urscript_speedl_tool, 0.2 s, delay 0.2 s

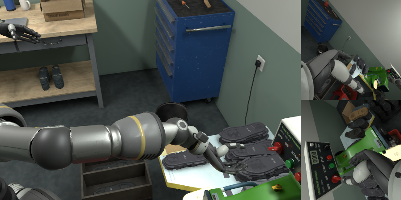R 248 621 476, 98 0 21, 12 81 -57, 40, tips 13 13 104, 17 65 105, 3 65 105, -10 66 102, -23 68 92. L -481 517 972, 74 20 -64, -57 -32 -76, 81, tips 13 10 103, 18 -89 104, 3 -89 105, -11 -90 102, -24 -88 86. Camera 1857, -1 66 76, 100 1 0

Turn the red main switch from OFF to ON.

halt
